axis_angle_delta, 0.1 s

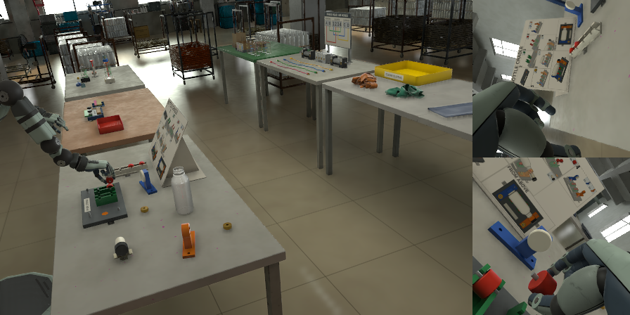R 486 -451 100, 29 -12 -95, 90 -32 31, 13, tips 12 21 104, 12 56 105, 6 38 53, -8 36 47. L 524 156 173, 47 -5 -88, -43 86 -28, 30, tips 13 -10 105, 13 -68 105, 5 -36 62, -8 -34 55. Base. Camera -47 -1965 794, 57 72 -40, 75 -65 -10

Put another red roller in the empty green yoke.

right position: -1.1 -1.8 -1.8; gripper: 0.0; thumb: 0.1 1.5 -0.4; index: 0.2 -1.6 -0.5; middle: 0.0 0.0 0.0; ring: 0.0 0.0 0.0
left position: 0.0 0.0 0.0; gripper: 3.0; thumb: 0.0 0.0 0.0; index: 0.0 0.0 0.0; middle: 0.0 -0.1 -0.1; ring: 0.0 0.0 0.0
base: 0.0 0.0 0.0
